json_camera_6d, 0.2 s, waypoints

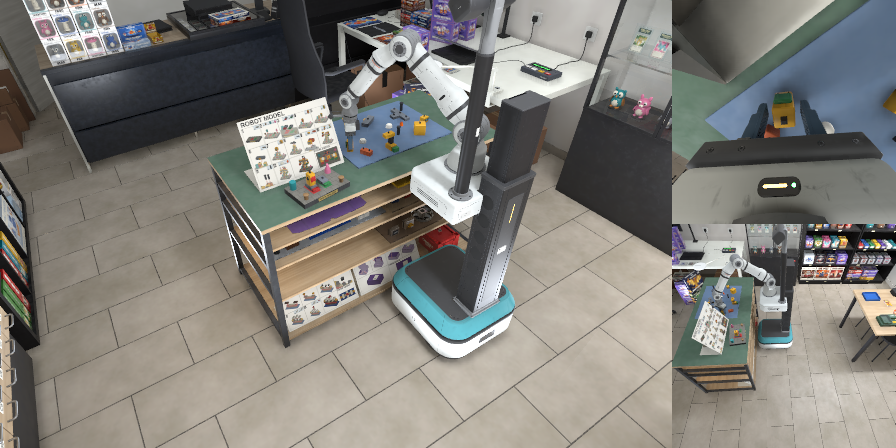R 66 -378 2079, 4 76 65, -4 -65 76, 46. Base. Camera 1120, -4 -76 -65
{"arm": {"position": [0.066, -0.378, 2.079], "rotation": [-0.998, 0.060, -0.007, -0.045, -0.652, 0.757], "gripper": 0.046}, "base": [0.000, 0.000, 0.000]}

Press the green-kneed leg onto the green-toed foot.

{"arm": {"position": [0.066, -0.378, 2.079], "rotation": [-0.998, 0.060, -0.007, -0.045, -0.652, 0.757], "gripper": 0.006}, "base": [0.000, 0.000, 0.000]}
